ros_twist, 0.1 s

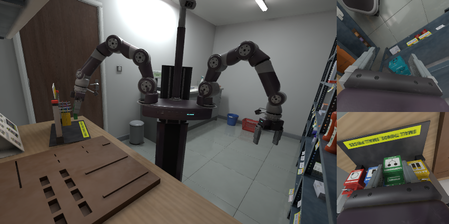R 55 -629 149, 14 -22 -97, 85 52 0, 51. L 321 432 116, 0 0 -100, 0 100 0, 94. Base. Camera 989 -123 438, -96 7 -28, 5 100 7

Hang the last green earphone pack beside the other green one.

right_twist: {linear: {x: 0.038, y: -0.054, z: 0.004}, angular: {x: 0.00, y: 0.00, z: 0.00}}
right_gripper: {position: 0.045}
left_twist: {linear: {x: 0.000, y: 0.000, z: 0.000}, angular: {x: 0.00, y: 0.00, z: 0.00}}
left_gripper: {position: 0.094}
cmd_vel: {linear: {x: 0.000, y: 0.000}, angular: {z: 0.00}}
